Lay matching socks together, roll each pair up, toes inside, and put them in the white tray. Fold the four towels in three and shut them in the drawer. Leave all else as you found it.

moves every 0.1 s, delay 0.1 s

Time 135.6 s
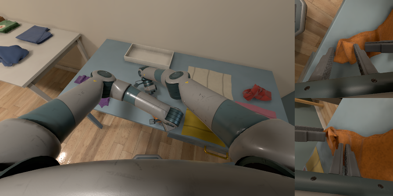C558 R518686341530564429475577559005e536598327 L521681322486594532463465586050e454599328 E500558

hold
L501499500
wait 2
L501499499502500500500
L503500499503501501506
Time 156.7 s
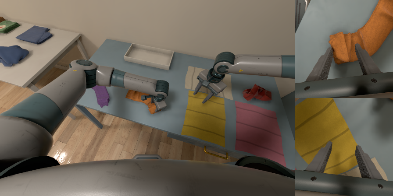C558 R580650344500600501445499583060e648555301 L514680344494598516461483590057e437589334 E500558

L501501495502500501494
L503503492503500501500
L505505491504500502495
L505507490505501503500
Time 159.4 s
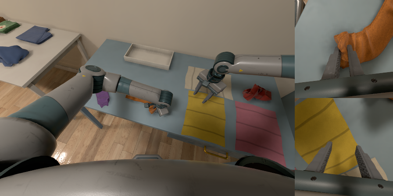C558 R580650344500600501445499583060e648555301 L516687342489596525462473588018e443595332 E500558

L498501502500500500494
L498500501500500500494
hold
L498501500
hold
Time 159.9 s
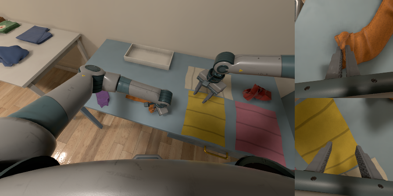C558 R580650344500600501445499583060e648555301 L516687344489596525462472588009e443595332 E500558

L499501500
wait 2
L499498499498500499500
L499496498495500498500
L500493497492500496500
L500491496489500495500
L500489496487500494500
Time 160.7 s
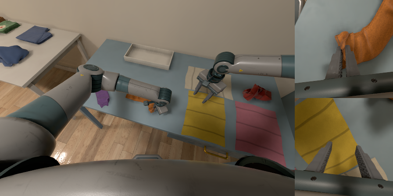C558 R580650344500600501445499583060e648555301 L516686343491597521462477589009e441594332 E500558

L499489498487500494500
L498489501487500494500
L497490503487500494500
L497490505488500495500
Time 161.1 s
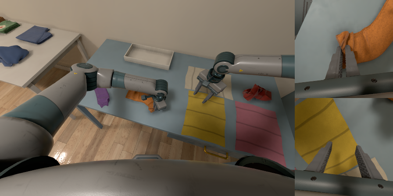C558 R580650344500600501445499583060e648555301 L516683342497600507461493592008e436592332 E500558

L496491506489500495500
L496492506491500496500
L496493505494500497500
L498495502496500498500
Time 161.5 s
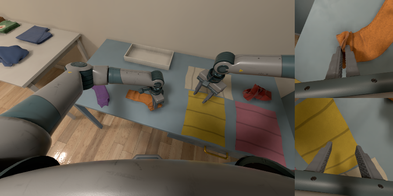C558 R580650344500600501445499583060e648555300 L515680345503600493461507592008e432591332 E500558

hold
hold
hold
L498498501498499499500
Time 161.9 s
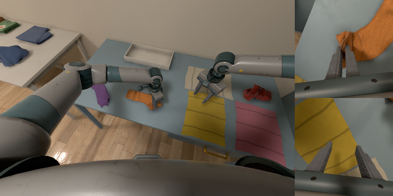C558 R580650344500600501445499583060e648555300 L515679345505599490461511591008e431591333 E500558

L497497503496499498500
L495496506493498496500
L494496507490497495500
L494496508488496494500
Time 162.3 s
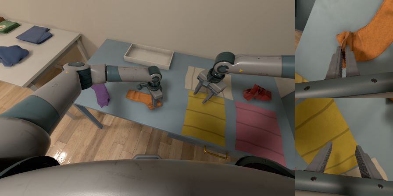C558 R580650344500600501445499583060e648555300 L514679346506599486460515590008e430591332 E500558

L495496509486496494500
L495497509486496493500
L494498509486496493500
L494500508487496493500
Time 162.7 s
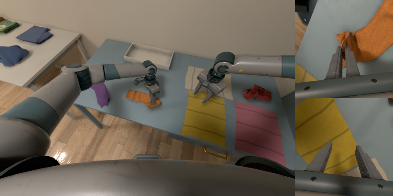C558 R580650344500600501445499583060e648555300 L513678350514595472458531585008e429593331 E500558

L494501509488496493500
L494503508488496493500
L495504508488496493500
L495506507489496494500
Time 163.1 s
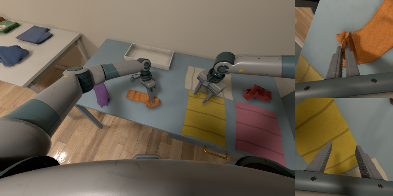C558 R580650344500600501445499583060e648555300 L511678353523588459457547577008e430596330 E500558

L495507506490496494500
L495509505492496495500
L496510504494497496500
L497509503496497497500
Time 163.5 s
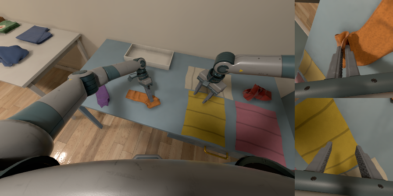C558 R580650344500600501445499583060e648555300 L509681355531580449458559569008e434599329 E500558

L497508501497498498500
hold
hold
hold
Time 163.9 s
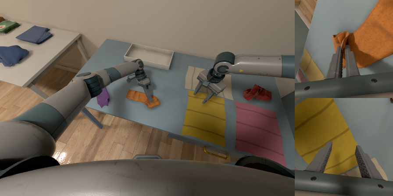C558 R580650344500600501445499583060e648555300 L509684356535577447458564565008e438601328 E500558

hold
L499499500502500502500
L498499500504500503507
L498499501508500506500e490491504
L497499501511500507509
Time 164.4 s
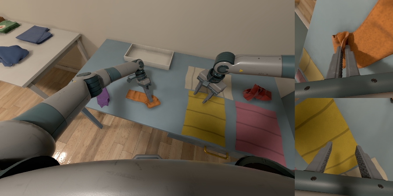C558 R580650344500600501445499583060e648555300 L509684357534578448457562566016e437601328 E500558

L497499502513500508500
L496499503514500509511
L497500504514500509500
L496501505514500509510
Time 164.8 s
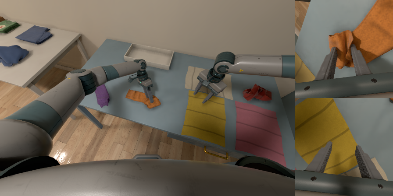C558 R580650344500600501445499583060e648555300 L508684358526588459452548573035e431597329 E500558

L496502506514500509500
L495502506514500509509
L494501505514500509500
L495499505514500508500
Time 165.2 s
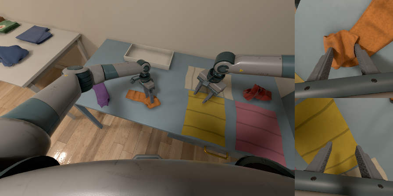C558 R580650344500600501445499583060e648555300 L507685360516595474448530580054e429594331 E500558

L495493504513500508500
L497488503512500507500e501484507
L498484501511500507500
L499485499512500507503
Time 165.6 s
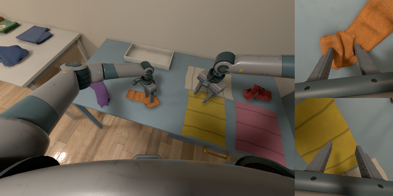C558 R580650344500600501445499583060e648555300 L506683362506599491445511583054e428588333 E500558

L502487494512500508500
L504490491512500508500
L507491488511500507500
L507492487510500506500
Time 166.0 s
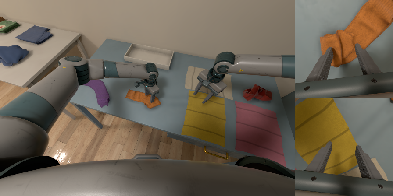C558 R580650344500600501445499583060e648555300 L506679361498600503445496583057e430585335 E500558

L506493488508500505500
L504495490505500504500
L502497494503500502500
hold
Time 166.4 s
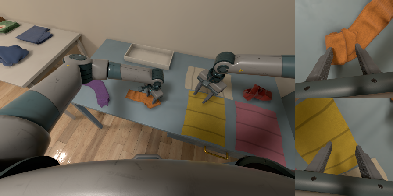C558 R580650344500600501445499583060e648555300 L508677357491599513446484582057e434584336 E500558

L499499498
hold
hold
L501500497501501501500
L503501494502501502497
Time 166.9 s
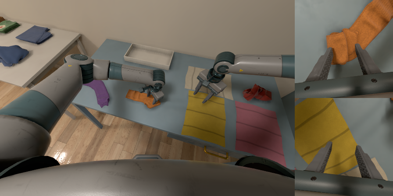C558 R580650344500600501445499583060e648555300 L509677357491599514446483582057e435584336 E500558

L506503491503502502500
L508504489505502503496
L509505487506503503500
L509505487507503504496
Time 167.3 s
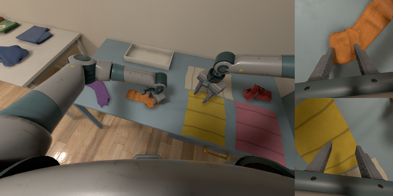C558 R580650344500600501445499583060e648555300 L510678354489598517448479583052e438585335 E500558

L507507488508504505500
L506508491509504505500
L504512494507503504500
L502514497
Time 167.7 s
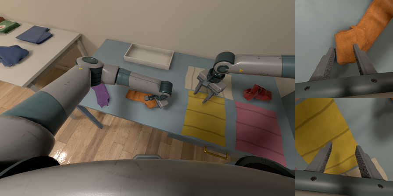C558 R580650344500600501445499583060e648555300 L513680351484595526452469582048e444587335 E500558

L500514498
L499511499500500500497
L499506499
hold
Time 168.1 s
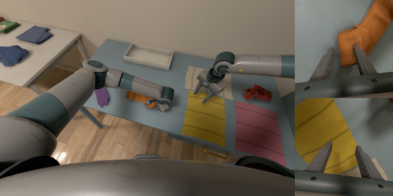C558 R580650344500600501445499583060e648555301 L514685350483594530454466582047e447591333 E500558

hold
hold
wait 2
L499500500501500500494
L498501502
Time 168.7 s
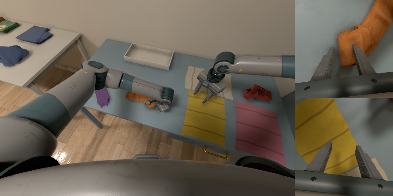C558 R580650344500600501445499583060e648555301 L514686350483594530454466582045e447591333 E500558

L497502503501501500491
L496502504501501500500
L496502503501500500494
L496503504501500500500
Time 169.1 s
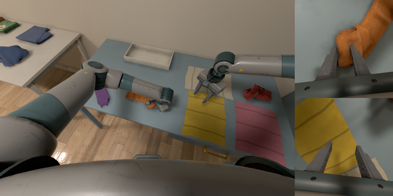C558 R580650344500600501445499583060e648555301 L514687351483594531455465582032e446591333 E500558

L497503503500500500493
L497501503
L497500502499500499493
L497501502
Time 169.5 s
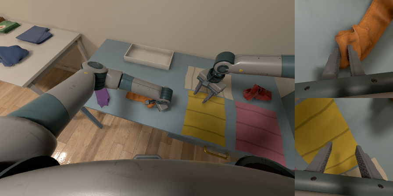C558 R580650344500600501445499583060e648555301 L513687353483593531455464582020e446591333 E500558

L498501501499500499493
L498501501499500499493
L499501499499500499495
L499501499499500500495
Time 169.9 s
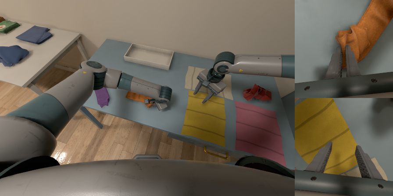C558 R580650344500600501445499583060e648555301 L512687354483594531454465582010e445591333 E500558

hold
hold
hold
hold
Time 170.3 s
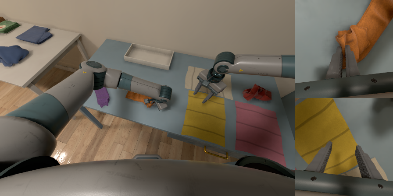C558 R580650344500600501445499583060e648555301 L512687354483594530454465582008e445591333 E500558

L499498499498500498500
L500497498496499497500
L500495498492498495500
L500492497489497493500
L500490498487496492500
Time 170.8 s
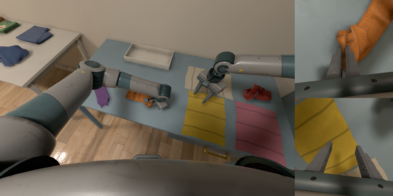C558 R580650344500600501445499583060e648555301 L512686353485595527453470583008e443591334 E500558

L500488498487496491500
L499488500488494492500
L498489501489493492500
L496490503489492492500
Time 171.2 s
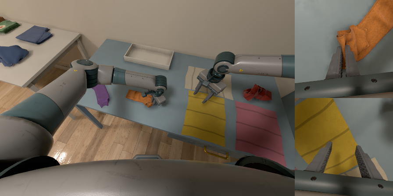C558 R580650344500600501445499583060e648555300 L513682353494599510446488583008e436589334 E500558

L495490504490492492500
L493490505490493492500
L492490505491493493500
L493492505493494494500
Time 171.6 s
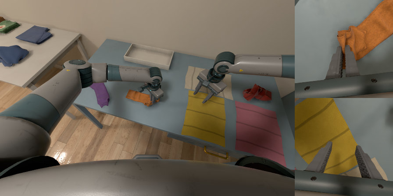C558 R580650344500600501445499583060e648555300 L511680354501600500439501579008e431589333 E500558

L495493504495495496500
L496496502497497498500
hold
hold
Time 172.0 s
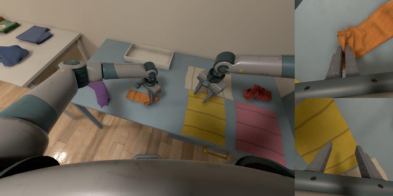C558 R580650344500600501445499583060e648555300 L510678356507599493435510575008e427589333 E500558

hold
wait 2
L498498500498499498500
L496497502497497497500
L494496505494493494500
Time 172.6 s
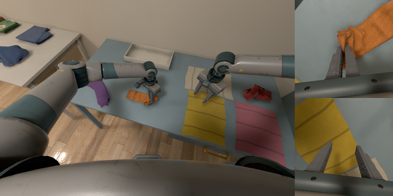C558 R580650344500600501445499583060e648555300 L509677356508599492434511575008e427589333 E500558

L492496508493491492500
L490496509491489491500
L489496509491489490500
L490496508491489490500
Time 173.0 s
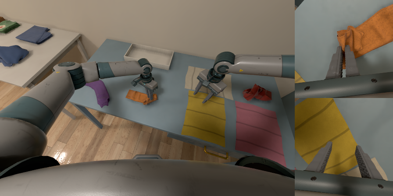C558 R580650344500600501445499583060e648555300 L507676359516598486429522567008e422591331 E500558

L490497508491489489500
L490499507492489489500
L489501508492489488500
L489503507493490488500e485511490
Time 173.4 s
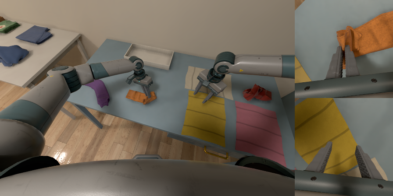C558 R580650344500600501445499583060e648555300 L504676362532592478425538553008e415595327 E500558

L489504507493490488500
L490505506493491488500
R499499499 L490506505493491489500
L491508504494491489500
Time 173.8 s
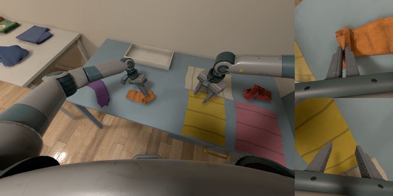C558 R581650344500600501445499583060e648555300 L501677365546585475426553541007e410599323 E500558

L492509503495492490500
L493509502497494492500
L495507502498495494500
hold
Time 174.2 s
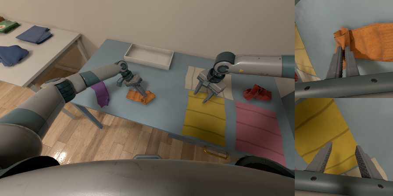C558 R581650344500600501445499583060e648555300 L498681366557578475429563532007e408604319 E500558

L499502499
hold
hold
hold
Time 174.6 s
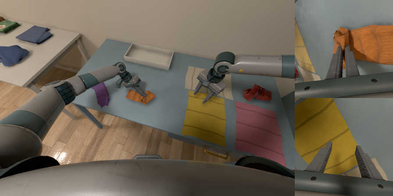C558 R580650344500600501445499583060e648555300 L498682366559577475430564530007e407604319 E500558

L498499499501500502500
L498499500502500505509
L497499500504500509500
L496500501505500513510
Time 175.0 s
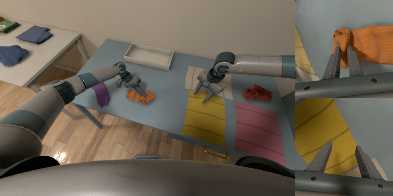C558 R580650344500600501445499583060e648555300 L498682366557579476427562531016e407604319 E500558

L495500501506500515500
L495501501506500516510
L494501502507500516500
L494502502507500516510
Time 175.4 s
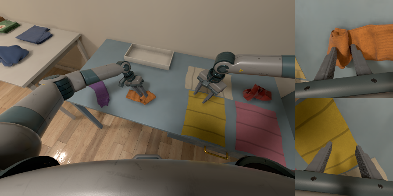C558 R580650344500600501445499583060e648555300 L496682367542589481418546534037e408599322 E500558

L492502502507500515500
L492503502507500515508e513486512
L492502502507500516500
L493499502507500516500
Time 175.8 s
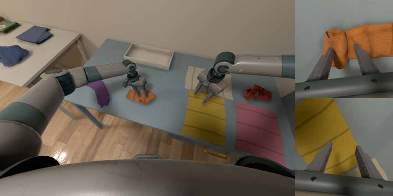C558 R580650344500600501445499583060e648555300 L494684368526596489412528537055e410595326 E500558

L494493501506500514500
L494487501505500512500
L497484500505500512500
L499484499506500513503
